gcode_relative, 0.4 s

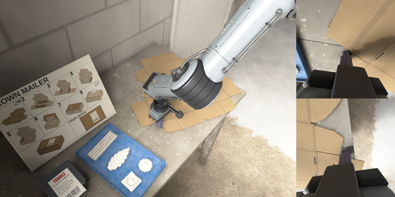R 288 -95 793, 0 0 -100, 1 -100 0, 0. L 276 370 793, 0 0 -100, 0 -100 0, 0. Base. Camera -89 857 1630, 45 -50 -74, -72 -69 3

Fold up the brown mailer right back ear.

T1 G91 G1 X6.9 Y-29.9 Z0.0
T2 G91 G1 X-59.3 Y-40.4 Z0.1
